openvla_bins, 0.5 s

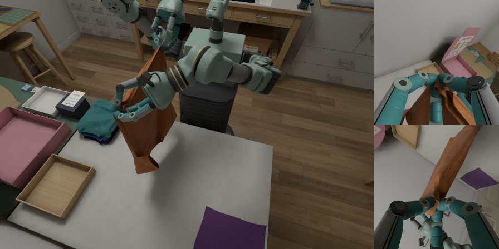R -82 -257 639, -28 95 14, 95 29 -12, 0, tips 0 -10 145, 5 3 142, -5 4 143. L -169 -30 474, -88 47 11, -47 -79 -39, 0, tips 0 10 143, 6 -3 143, -4 -4 142. Base. Camera 863, 0 -59 -81

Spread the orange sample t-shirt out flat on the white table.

132 126 130 130 125 127 50 128 128 128 128 128 128 128 128 128 132 130 128 178 119 159 41 128 128 128 128 128 128 128 128 128 128 128 128
